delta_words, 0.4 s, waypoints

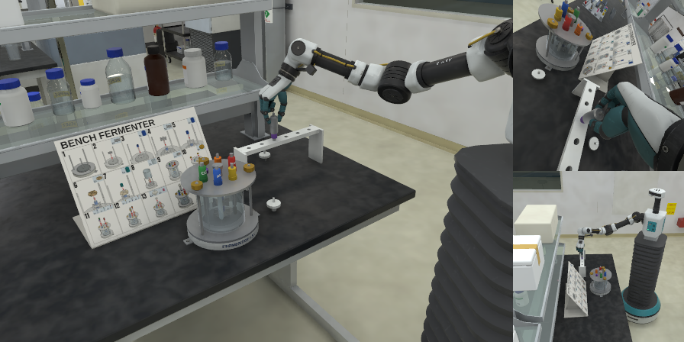R 37 506 1325, 0 100 0, -91 0 -41, 10, tips 15 29 124, 15 63 125, 7 44 71, -10 40 62, -21 40 56. Base. Camera 710, -2 46 89, 100 4 0

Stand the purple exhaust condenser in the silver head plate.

R right 10 up 67 near 35 ccw 6 tipright 1 close 10t503526490i505474489m500500495r500501495l500501497
